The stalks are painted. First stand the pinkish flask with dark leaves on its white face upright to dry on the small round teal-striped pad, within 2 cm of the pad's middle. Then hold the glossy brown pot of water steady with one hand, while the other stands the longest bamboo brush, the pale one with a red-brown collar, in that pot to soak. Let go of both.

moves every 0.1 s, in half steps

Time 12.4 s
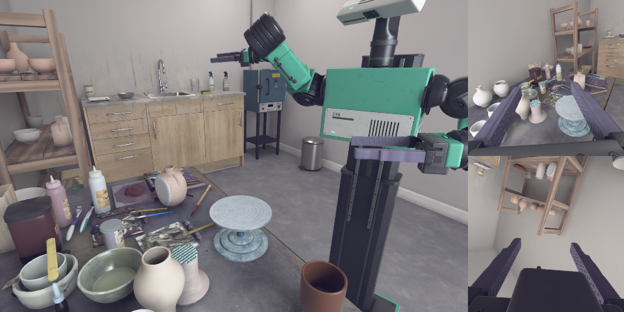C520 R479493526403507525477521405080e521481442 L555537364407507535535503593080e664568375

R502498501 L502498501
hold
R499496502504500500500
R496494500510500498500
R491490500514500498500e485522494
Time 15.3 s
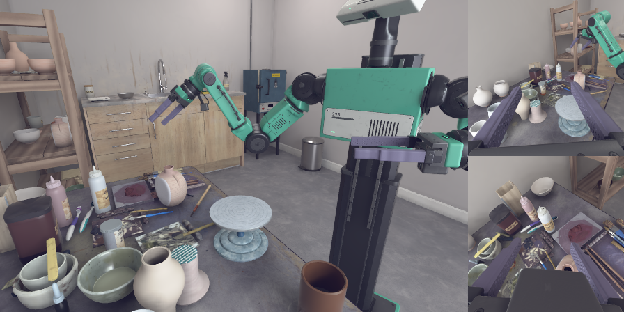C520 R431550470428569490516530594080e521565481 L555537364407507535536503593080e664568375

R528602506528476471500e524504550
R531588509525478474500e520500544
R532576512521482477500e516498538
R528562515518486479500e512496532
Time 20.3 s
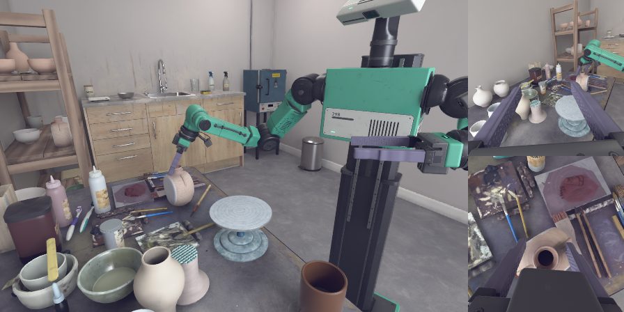C520 R439595474454589498497500600064e532568495 L555537364407507535535503593080e664568375

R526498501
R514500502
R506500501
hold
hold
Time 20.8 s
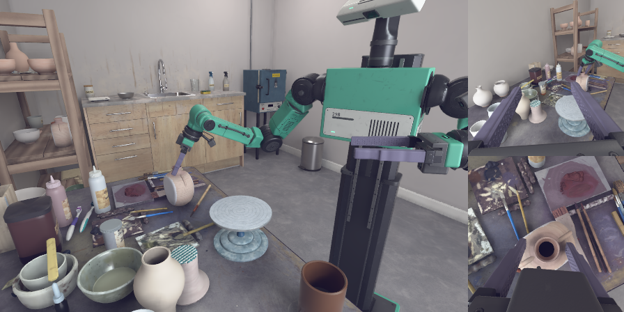C520 R442595474454589499497500600064e535569495 L555537364407507535535503593080e664568375

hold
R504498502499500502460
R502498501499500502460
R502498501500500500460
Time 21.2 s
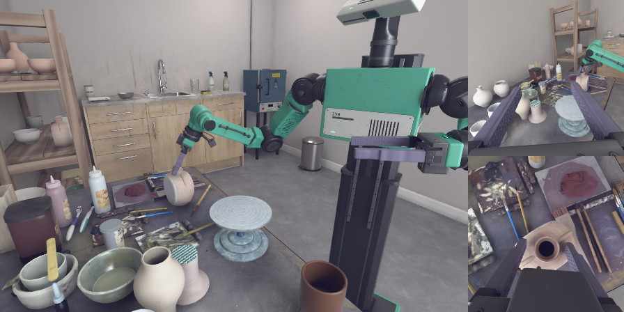C520 R442595474454589498497500600047e535569495 L555537364407507535535503593080e664568375

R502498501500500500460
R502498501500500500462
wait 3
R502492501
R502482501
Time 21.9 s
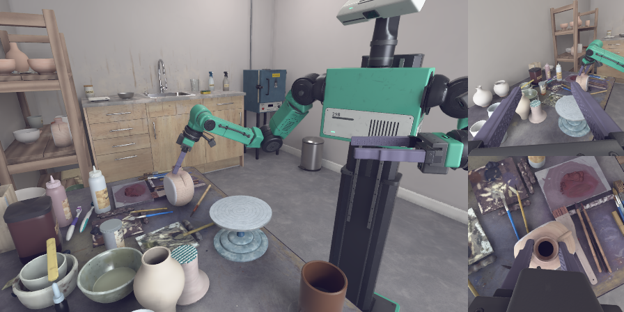C520 R442595474454589498497500600039e535569495 L555537364407507535535503593080e664568375

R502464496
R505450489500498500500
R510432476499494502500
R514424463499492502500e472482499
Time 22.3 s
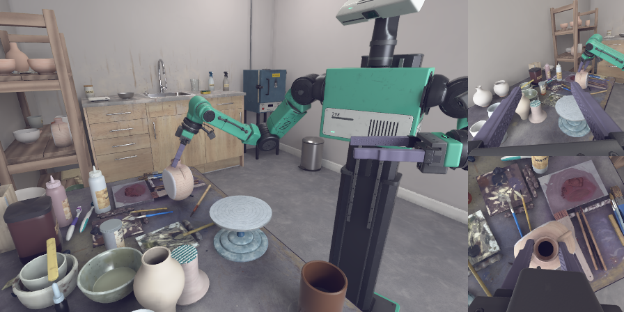C520 R442585472455589497495500600039e531567495 L555537364407507535535503593080e664568375

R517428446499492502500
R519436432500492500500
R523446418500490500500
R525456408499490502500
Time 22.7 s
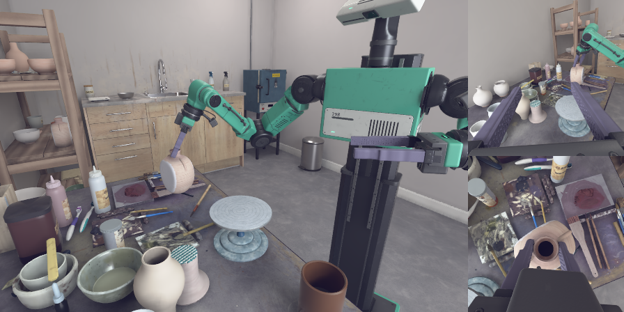C520 R446572457455589495489500599039e523563491 L555537364407507535535503593080e664568375

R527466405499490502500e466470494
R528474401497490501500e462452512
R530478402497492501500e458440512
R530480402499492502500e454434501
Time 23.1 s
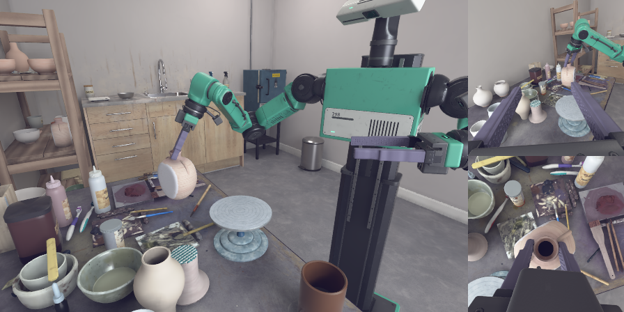C520 R452567436455589492482500598039e515553491 L555537364407507535535503593080e664568376

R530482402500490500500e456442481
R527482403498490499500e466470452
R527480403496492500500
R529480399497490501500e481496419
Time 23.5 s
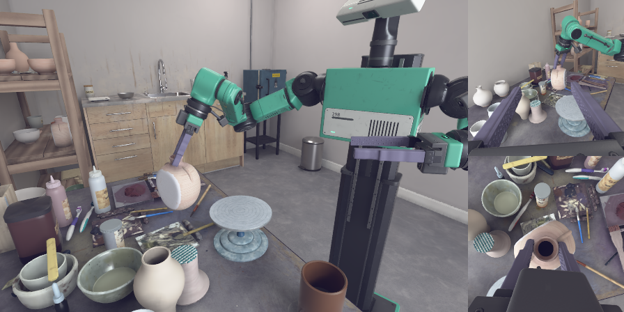C520 R457564415456589489477500597039e507546482 L555537364407507535535503593080e664568375

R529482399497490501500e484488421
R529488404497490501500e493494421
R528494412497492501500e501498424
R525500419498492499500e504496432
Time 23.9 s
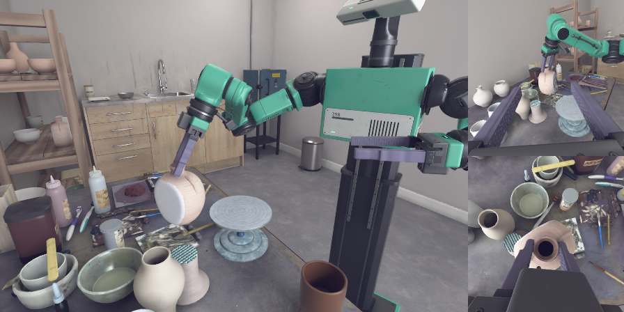C520 R463562394456589486470500595039e506545465 L555537363407507535535503594080e664568376

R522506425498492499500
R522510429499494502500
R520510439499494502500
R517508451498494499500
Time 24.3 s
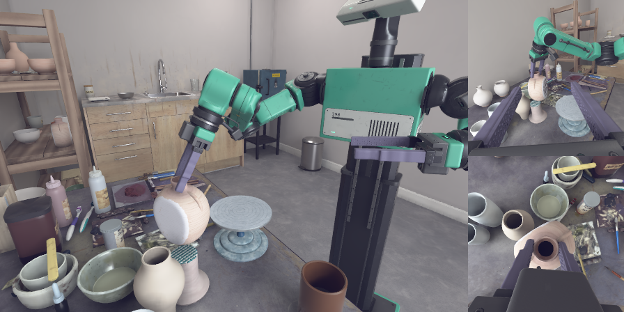C520 R466564379457589485466500594039e508544452 L555537363407507535535503594080e664568376

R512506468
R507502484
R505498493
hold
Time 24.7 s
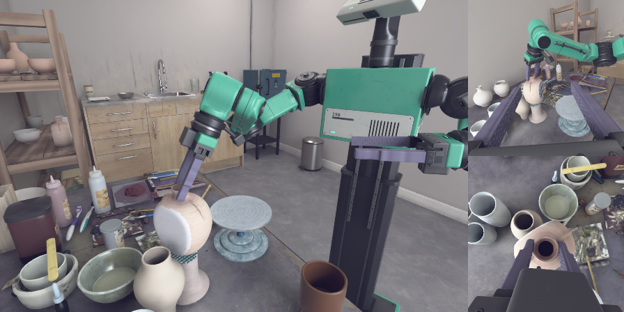C520 R468566373458589483464501593039e509544448 L555537363407507535535503593080e664568376

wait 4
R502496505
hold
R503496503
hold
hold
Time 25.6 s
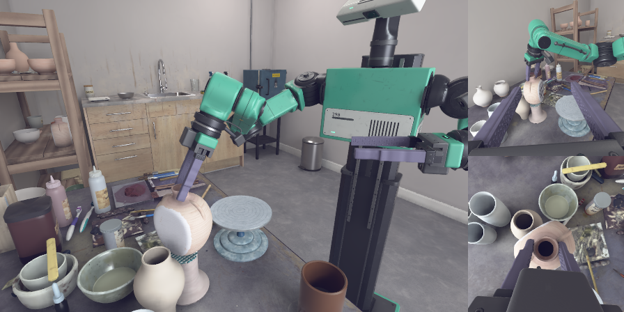C520 R468566373458589483464501593039e509544449 L555537363407507535535503593080e664568376

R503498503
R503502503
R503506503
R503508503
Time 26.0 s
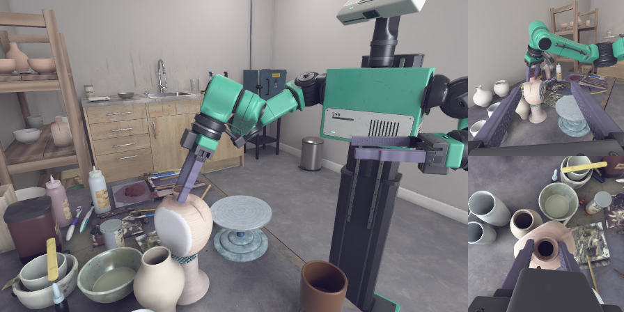C520 R468568373458589483464501593039e509545449 L555537363407507535535503593080e664568376

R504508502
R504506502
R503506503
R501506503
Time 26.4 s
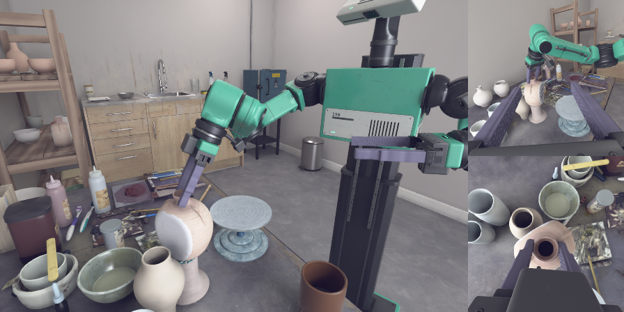C520 R469570373458589483464501593039e509546450 L555537363407507535535503593080e664568376

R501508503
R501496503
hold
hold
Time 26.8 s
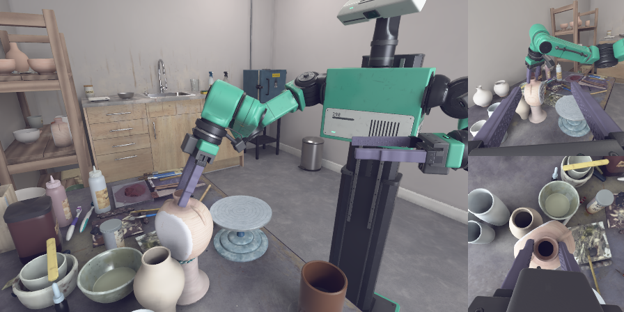C520 R468570373458589483464501593039e509546450 L555537363407507535535503593080e664568376

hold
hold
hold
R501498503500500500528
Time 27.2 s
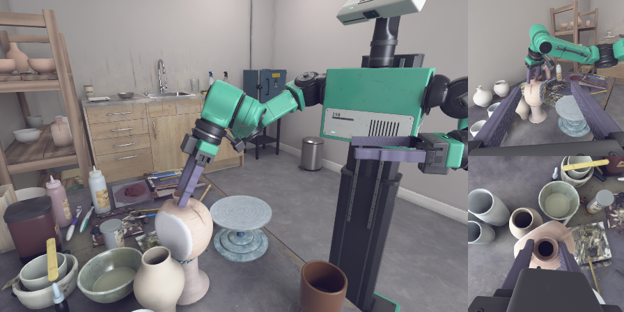C520 R468570373458589483464501593039e509546450 L555537363407507535535503593080e664568376

hold
hold
hold
R505494502
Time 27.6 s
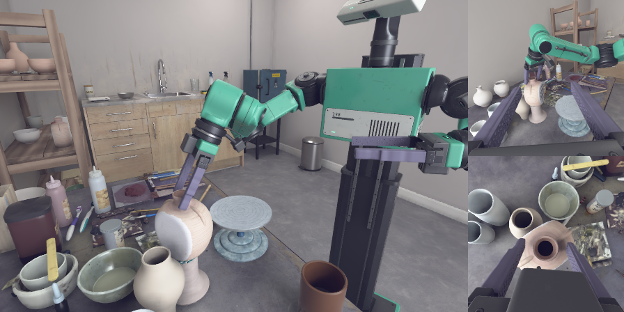C520 R468570373458589483464501593067e509546450 L555537364407507535535503593080e664568376

R509484504
R513470510
R518452519
R515450531498504499500
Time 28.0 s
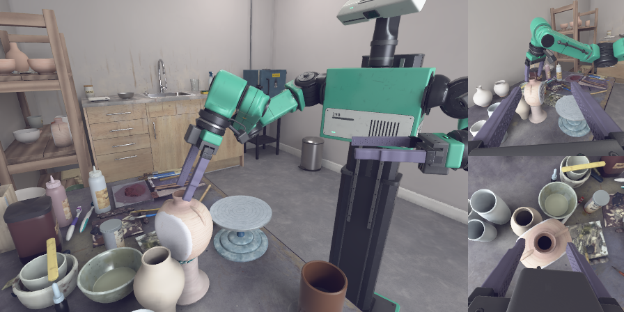C520 R471564375458589483464501593067e509545450 L555537363407507535535503593080e664568376

R501464542494514493500
R483486554490524487500e487494534
R467504564489528484500e482490556
R459514569488530484500e481486568 L499502502
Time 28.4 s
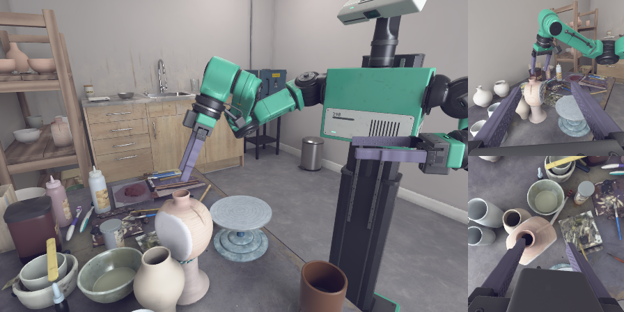C520 R468560386462591484479509597067e506543458 L555537363407507535535503593080e664568376

R458520571486532483500e488492567 L500506500500496496500
R462520573488532484500e498500560 L499514497501492492500
R466522572487532485500 L499524493502490486500
R469524571487532485500 L499534488502486481500
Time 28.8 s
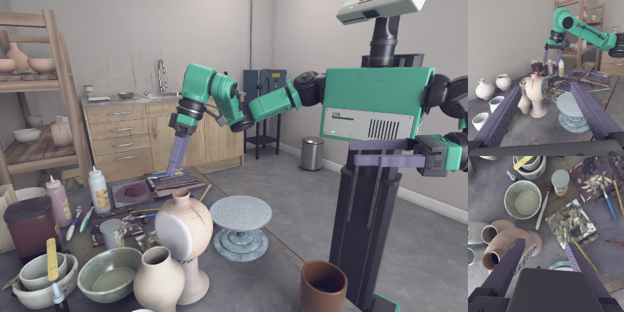C520 R460564400469593483502519598067e505543473 L555539363406511532532500595080e666567375

R473524571488532484500 L498542484502480477500
R477526573488532484500 L497548481503478473500
R480528574488532484500 L496550483504478471500
R486528572488532484497 L498548484504478471500
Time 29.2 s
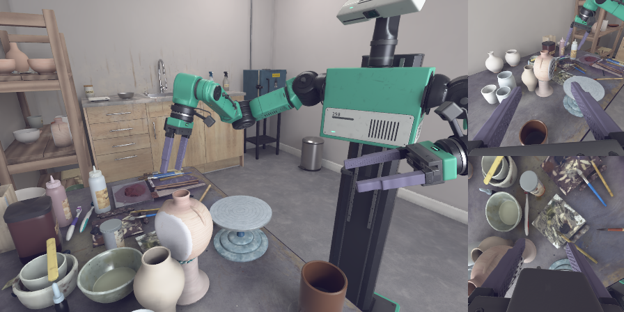C520 R454570415476595480528527592067e507543486 L554549359406529518517494598080e671561372

R490528572489532486500 L501546483502478470500
R495530572489530486500 L501546483502478470500
R499532572488530484496 L502544486504478471500
R504532571488532484493 L502542486504478471500
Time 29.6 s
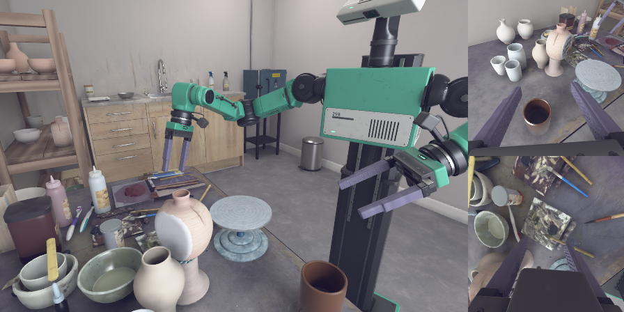C520 R451578433482595474555531577060e513545498 L553561355414551502496489599080e672554365

R507534573488532484500 L503542484504476471500
R511536575489532484497 L505542485504476471500
R515538574489532484500 L505542485501478472500
R520538574489532484497 L504550482501478472483
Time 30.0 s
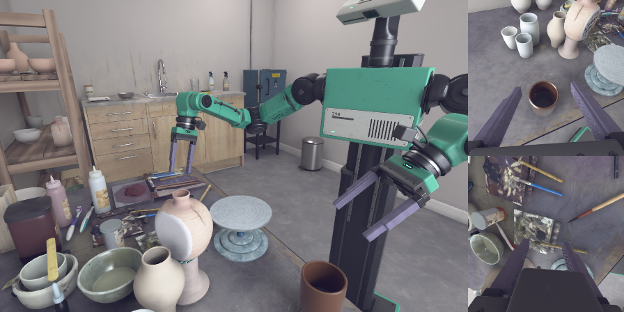C520 R453586449487594468576530558054e522554503 L553571351428568489477490597080e665553360

R524538574488530484500 L503562479504478471500
R525540572488530484496 L501568478504478471467
R525542572488532482500 L501568478504478471500
R525540572490532483497 L502558481502480475490
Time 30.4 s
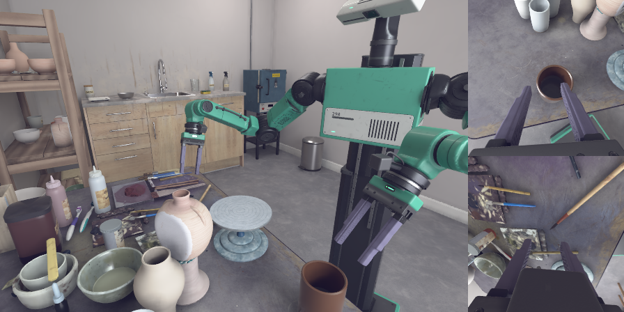C520 R458595465490592461590525535047e533562505 L553585346447582481459494591047e654557358

R525538572489532484500 L504544486501482478500
R525538572488530484496 L506530492501486483496
R525540572488530484500 L504518495500492489500
R523538571488532484497e525506509 L503508497500496496500
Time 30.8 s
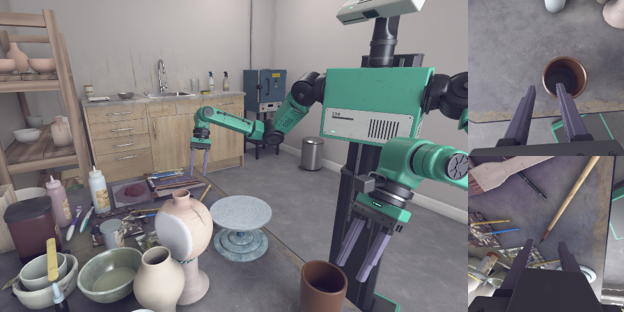C520 R463604481491589455598515510040e541566505 L553593344460589477449500586033e647559358

R521538571489532484500 L503502499
R521534566490528487500 L502500501500500500500
R519528556490524489500
R515522541493518490497 L503498499
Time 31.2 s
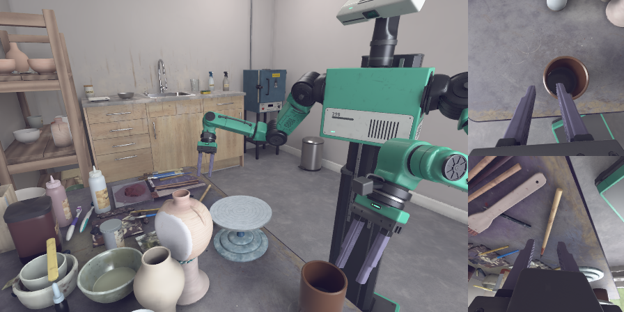C520 R467611496490585449599504488037e544566507 L553594344461589476449500586033e647559358

R509514528496512494500
R506506516499506497500
R504500506501502498500
hold
